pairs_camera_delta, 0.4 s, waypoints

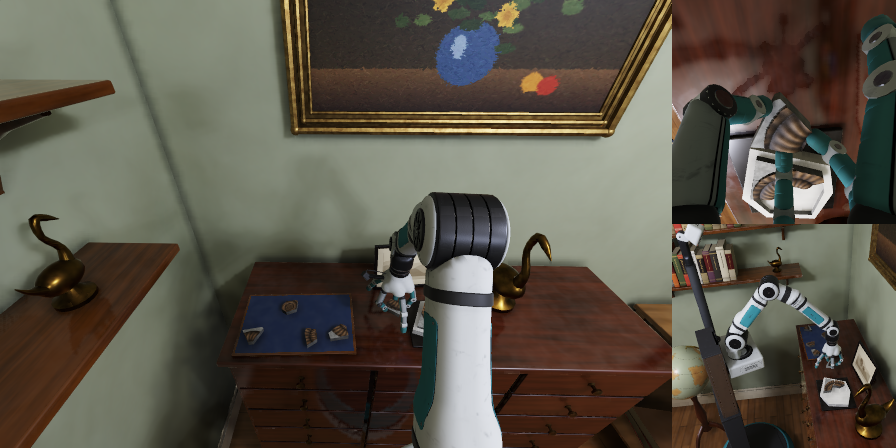R 187 264 910, -1 82 57, 88 -26 39, 45, tips 0 -30 146, 94 -31 143, 18 25 146, -18 25 147, -89 -29 145. Base. Camera 813, 0 -83 -56

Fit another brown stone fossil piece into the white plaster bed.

position x=+99 y=+16 z=-23 rotation rx=+0.1 ry=-23.0 rz=-16.5 grip=-15 thumb thumb_x=+0 thumb_y=+11 thumb_z=-5 index index_x=-5 index_y=+2 index_z=+3 middle middle_x=-7 middle_y=-9 middle_z=-4 ring ring_x=+7 ring_y=-7 ring_z=-3 little little_x=+0 little_y=+0 little_z=+0 | base forward=+0 left=+0 turn_left=+0.0
